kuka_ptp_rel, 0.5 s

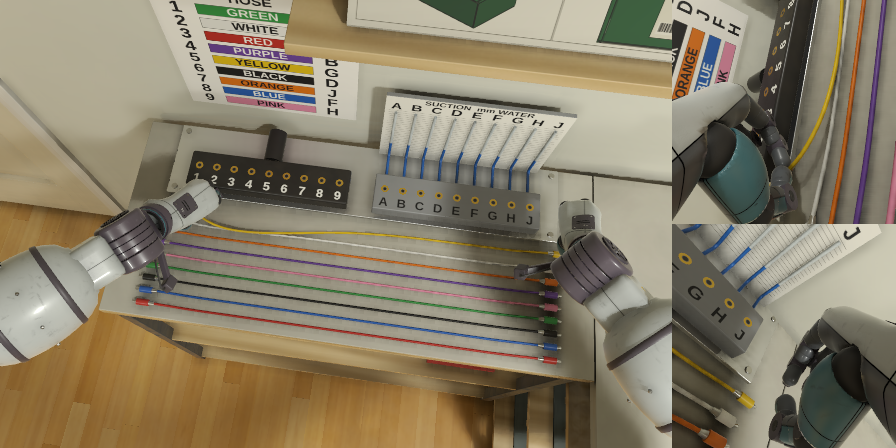R joints 136 55 -105 96 56 -68 43, 874 -383 83, 0 -34 -94, 100 0 0, 3, tips 24 41 133, 27 75 135, 9 54 93. L joints 132 62 -105 102 57 -42 6, 861 353 35, 35 35 -87, -74 67 -3, 0, tips 25 -47 134, 30 -63 135, 9 -54 85. Torso joints 291. Base. Camera 478 -9 1094, 34 6 -94, 16 -99 -1

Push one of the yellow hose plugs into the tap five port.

R: GRIP(3.1)
L: GRIP(0.5)
L: SET_thumb({thumb_x 0.1, thumb_y -2.1, thumb_z -0.9})
L: SET_index({index_x 0.6, index_y 3.3, index_z -1.8})
L: SET_middle({middle_x 0.0, middle_y -1.0, middle_z -1.3})
